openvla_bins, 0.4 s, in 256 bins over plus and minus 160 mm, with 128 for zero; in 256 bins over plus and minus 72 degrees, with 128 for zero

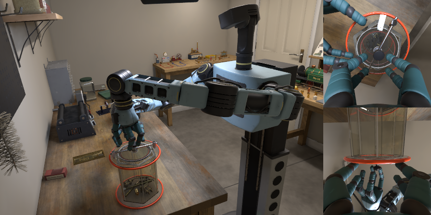R -120 118 885, 33 52 -79, 94 -17 28, 79, tips 19 -48 131, 19 47 131, -19 47 131, -19 -47 131. L -115 122 806, 6 92 38, 71 22 -67, 38, tips 18 26 131, 19 -28 131, -19 -27 131, -19 27 131. Base. Camera 642, -6 -92 -38

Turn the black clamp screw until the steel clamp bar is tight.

128 130 128 128 128 128 183 128 128 128 128 128 128 128 128 128 128 128 128 129 132 129 128 128 128 64 128 126 128 128 133 127 128 131 128 128 124 128 128 128 128
